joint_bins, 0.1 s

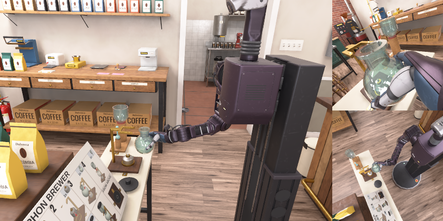R joints -13 24 -28 119 -47 -66 143, 427 -180 147, 83 23 -50, 27 -96 0, 81, tips 12 -6 104, 18 97 98, 3 98 100, -11 94 100, -23 92 83. Torso joints 743. Base. Camera 371 795 706, -4 -93 -37, -100 4 2

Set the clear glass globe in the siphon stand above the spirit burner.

129 128 129 128 130 128 127 241 128 128 128 128 128 128 128 128 128 128 128 128 128 128 128 128 128 128 128
